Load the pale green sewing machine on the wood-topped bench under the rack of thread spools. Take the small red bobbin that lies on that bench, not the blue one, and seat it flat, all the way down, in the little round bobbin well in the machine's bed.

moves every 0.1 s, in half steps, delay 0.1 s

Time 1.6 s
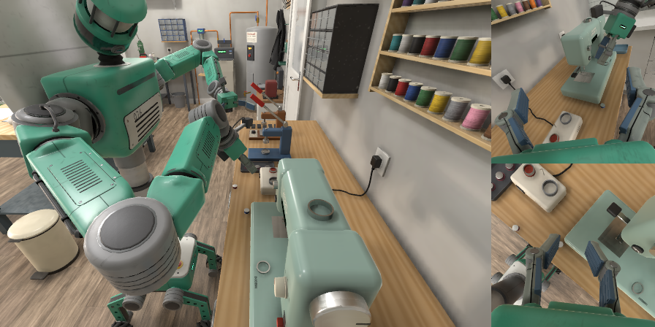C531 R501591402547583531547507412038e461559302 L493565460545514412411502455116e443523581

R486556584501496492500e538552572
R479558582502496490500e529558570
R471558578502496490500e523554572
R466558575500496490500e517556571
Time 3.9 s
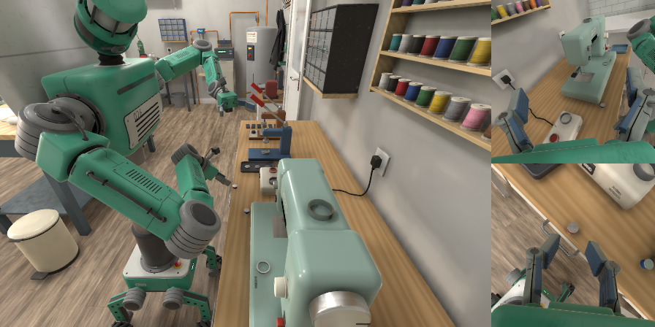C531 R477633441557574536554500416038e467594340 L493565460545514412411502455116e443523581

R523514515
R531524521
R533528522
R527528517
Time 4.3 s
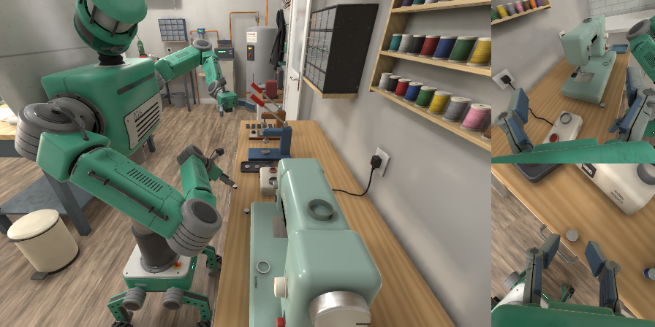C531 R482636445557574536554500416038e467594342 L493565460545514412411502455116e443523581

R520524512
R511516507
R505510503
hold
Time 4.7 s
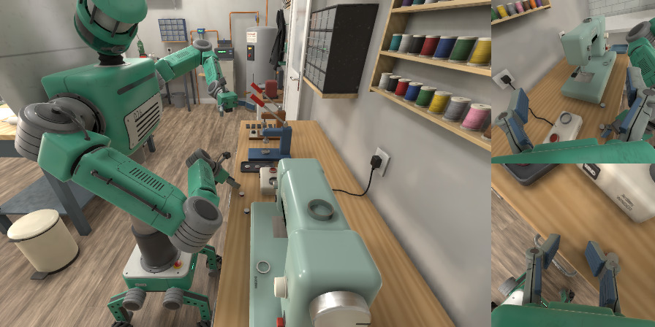C531 R487642448557574536554500416038e467595345 L493565460545514412411502455116e443523581

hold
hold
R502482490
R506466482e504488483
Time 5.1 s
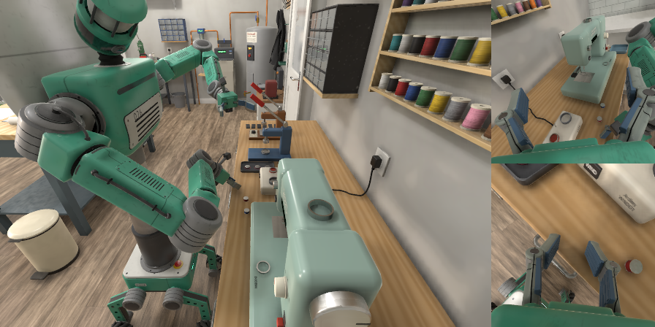C531 R487643448557574536554500416038e467595345 L493565460545514412411502455116e443523581

R513462466500502503500
R519468451
R528480436500502500500
R531492431
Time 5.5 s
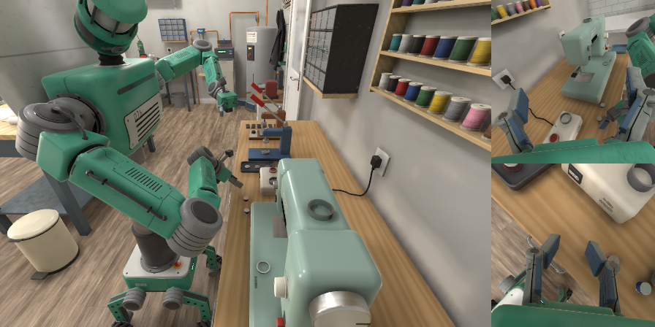C531 R490636441556575535553500415038e468591338 L493565460545514412411502455116e443523581

R532506438500502500500
R528516452
R520524468
R512526483
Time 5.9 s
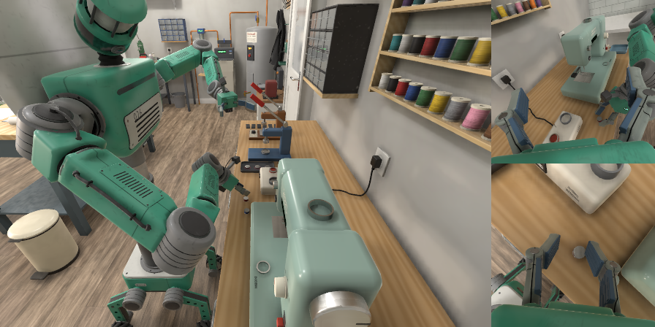C531 R497637429557575535552500415038e466587326 L493565460545514412411502455116e443523581

R505522493
R500514497
hold
hold
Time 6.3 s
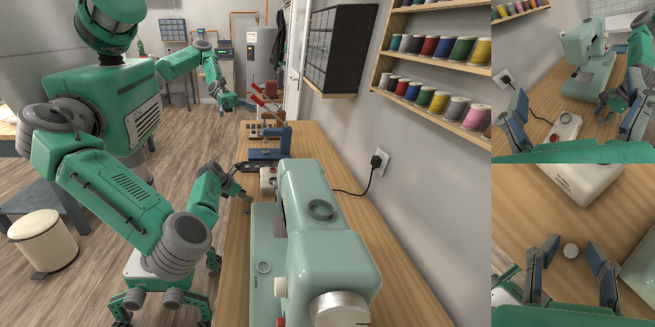C531 R499642427557575535552500415038e464588324 L493565460545514412411502455116e443523581

hold
R497496500500500500479
hold
R499498498
R499498498
hold
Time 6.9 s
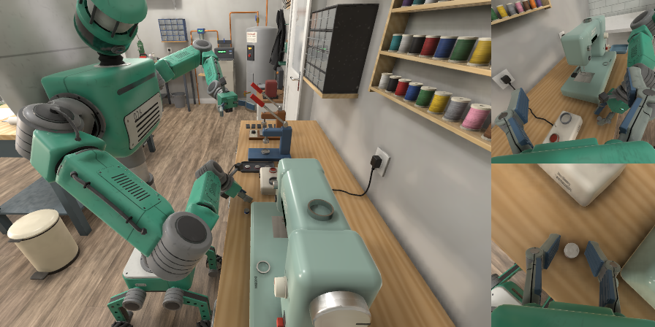C531 R499643427557575535552500415032e464588324 L493565460545514412411502455116e443523581

hold
R499490498
R497476497500500500495
R498458488e503484487
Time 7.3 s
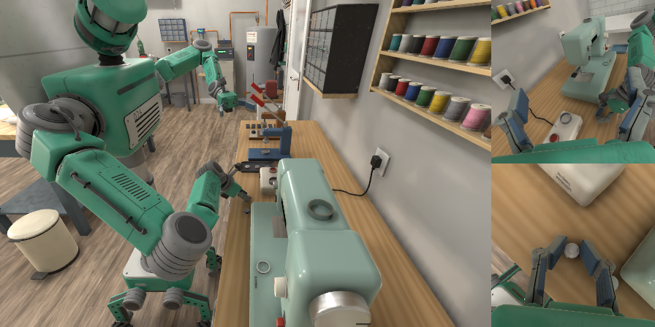C531 R499642427557575535552500415021e464588324 L493565460545514412411502455116e443523581

R499444477e501476476
R502434455500506500500
R501432429500514500500
R502440411500522500500
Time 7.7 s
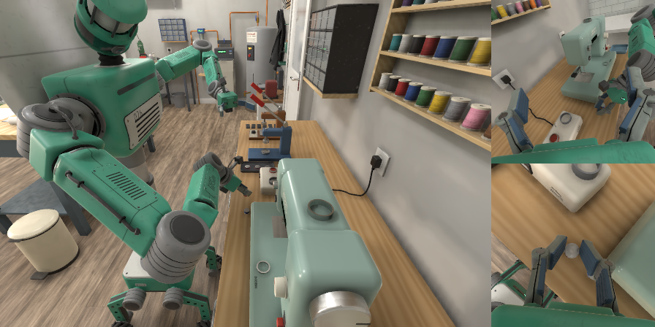C531 R499631422557575534551500414021e465582319 L493565460545514412411502455116e443523581

R500454399500526500500
R502466392499530498500
R502476389499530498500e449478431
R503484387500530500500e441480434
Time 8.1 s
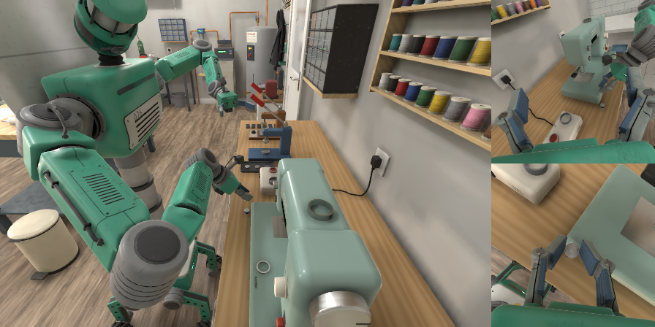C531 R500621401562575523535500406021e458575304 L493565460545514412411502455116e443523581

R503490387500530500500e438478437
R501494388500530500500
R501498388500530500500
R501504388499530498500
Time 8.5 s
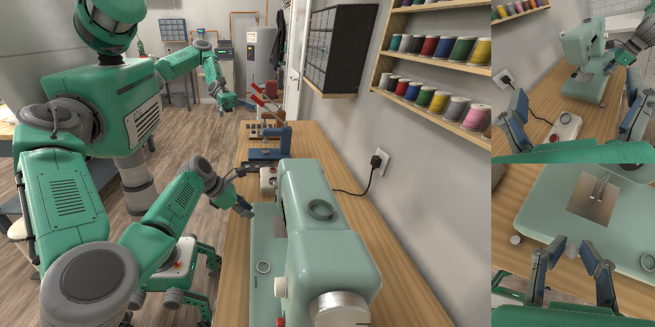C531 R501619377566575509513500401021e444569290 L493565460545514412411502455116e443523581

R501506388499530498500
R500508399500526500500
R501508416500522500500
R500506438499518498500
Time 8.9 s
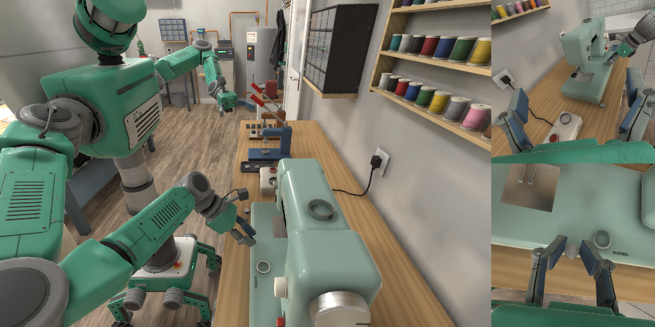C531 R501621353567574495492501400021e431563281 L493565460545514412411502455116e443523581

R500504456498512501500e480496491
R498502476498506501500e488500495
Re495502497
hold
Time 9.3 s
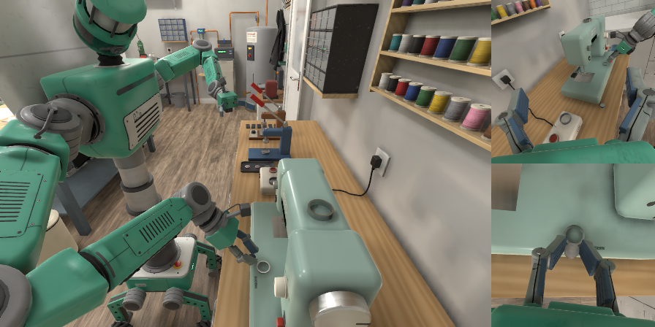C531 R502622343566575488483500402021e425561278 L493565460545514412411502455116e443523581

R498496501
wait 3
R498496504
hold
hold
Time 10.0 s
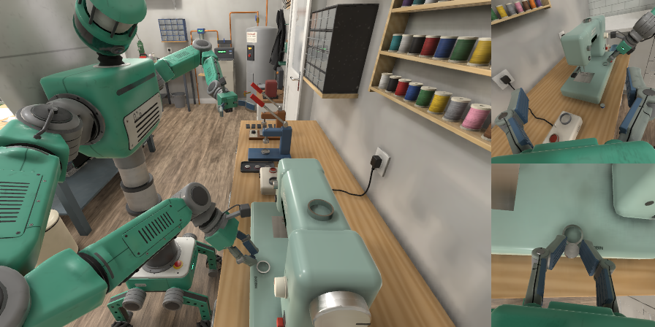C531 R502622343566574488482500402021e425562278 L493565460545514412411502455116e443523581

hold
R512498498
R526498494
R532504492
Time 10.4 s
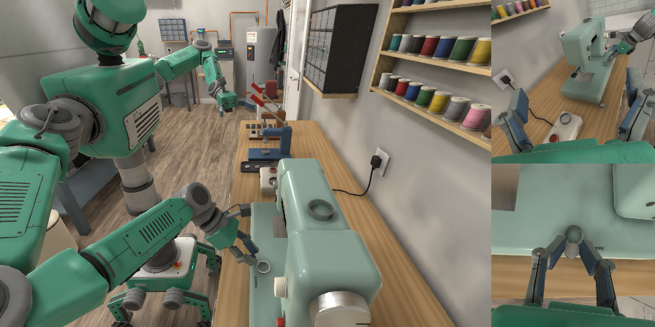C531 R503622343566574488482500402021e426562278 L493565460545514412411502455116e443523581

R531512493
R517518496
R507520499
R500516500
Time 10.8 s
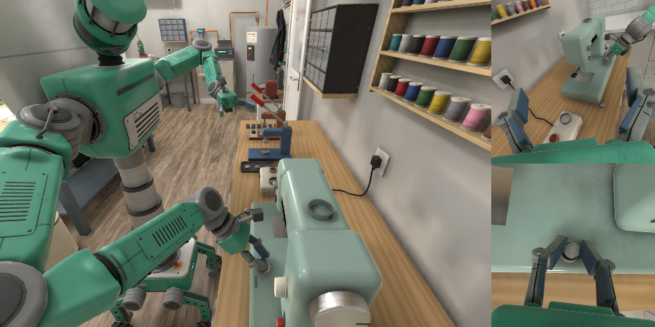C531 R509625341566575488482500402021e428563279 L493565460545514412411502455116e443523581

R498508501
hold
hold
hold
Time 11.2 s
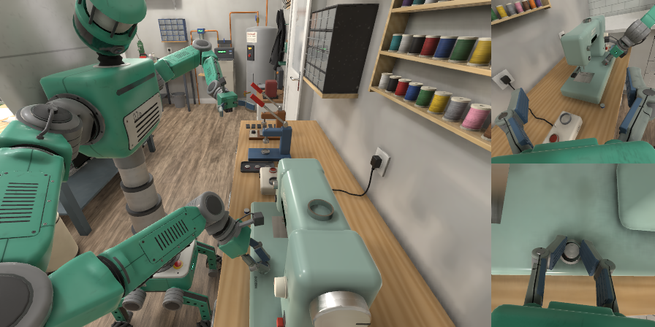C531 R509628341566574488482500402021e429564280 L493565460545514412411502455116e443523581

R498500501500500500529
hold
hold
hold
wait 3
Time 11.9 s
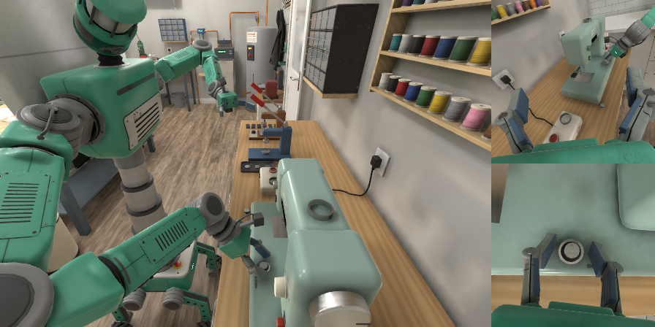C531 R509628341566574488482500402050e429564280 L493565460545514412411502455116e443523581

hold
R496490501
R493478501
R488462502
R483448504
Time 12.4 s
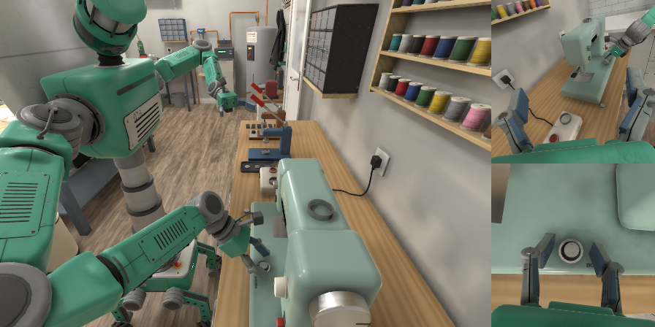C531 R509625341566574488483500402050e428562279 L493565460545514412411502455116e443523581

R477440503
R470436501
R472442500
R474452500
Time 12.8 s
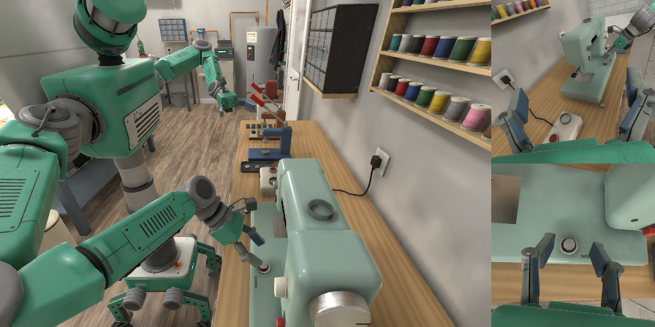C531 R504615341566574488483500402050e425558277 L493565460545514412411502455116e443523581

R480470501
R490484500
hold
hold
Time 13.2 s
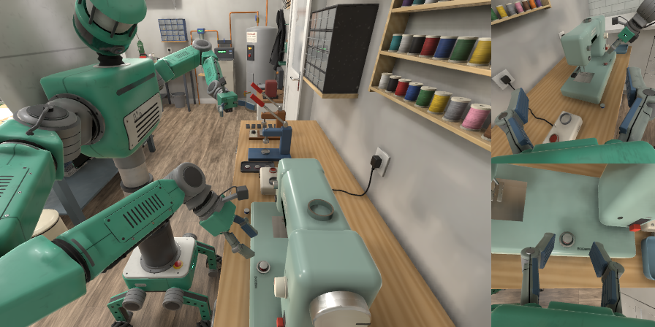C531 R500608341566574488482500402050e422555276 L493565460545514412411502455116e443523581

hold
R498498501
hold
hold
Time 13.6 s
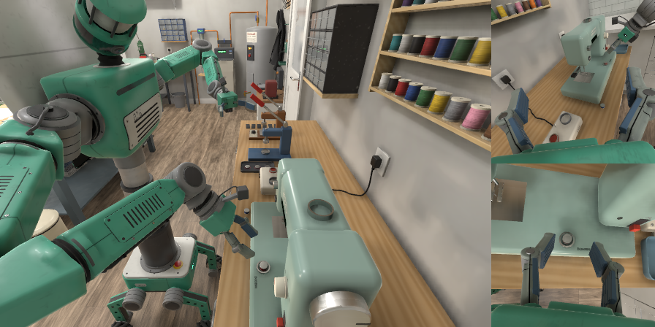C531 R501608341566574488482500402050e422555276 L493565460545514412411502455116e443523581

hold
hold
hold
hold
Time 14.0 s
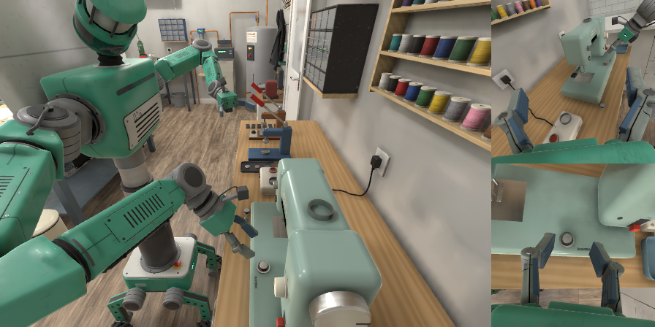C531 R501608341566574488482500402050e422555276 L493565460545514412411502455116e443523581

done
